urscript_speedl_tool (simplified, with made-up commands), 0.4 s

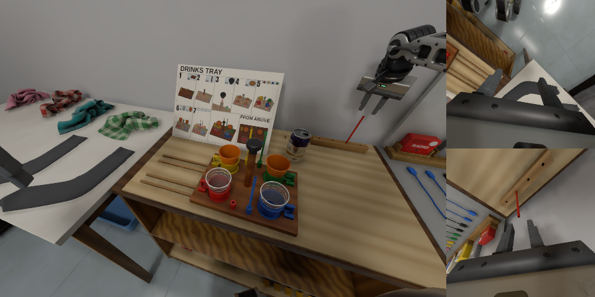R 503 258 503, 25 94 23, -66 0 75, 28. L -360 202 148, 0 100 0, -98 0 -22, 75. Base. Head -13 41. Camera 444, 0 66 75, 100 0 0

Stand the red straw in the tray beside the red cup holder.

right: speedl(in_tool([0.026, -0.001, 0.071, 0.00, 0.00, 0.00]), a=5)
right: rq_move(189)
left: speedl(in_tool([0.000, 0.000, 0.000, 0.00, 0.00, 0.00]), a=5)
left: rq_move(82)
set_base([0.000, 0.000, 0.000])
set_head([0.00, 0.00])
